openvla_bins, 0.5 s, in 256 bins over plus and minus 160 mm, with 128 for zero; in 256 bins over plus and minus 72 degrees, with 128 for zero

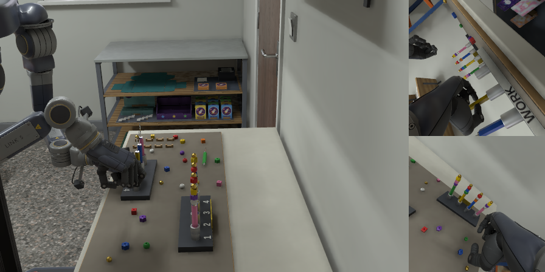R -195 129 1090, 3 92 39, 100 -3 0, 14, tips 17 26 106, 17 68 108, 7 44 74, -10 40 66, -21 39 59. L -196 72 1386, 87 -15 46, -49 -32 81, 2, tips 18 -34 106, 19 -57 108, 7 -45 63, -10 -43 56, -22 -41 51. Base. Camera 1462, -3 -92 -39

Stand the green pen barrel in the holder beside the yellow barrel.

128 128 128 128 128 128 38 128 128 128 128 128 128 128 128 128 128 128 128 128 128 128 128 128 128 128 128 128 37 128 134 129 127 120 128 128 129 133 128 131 131 128 130 130 128 128 128
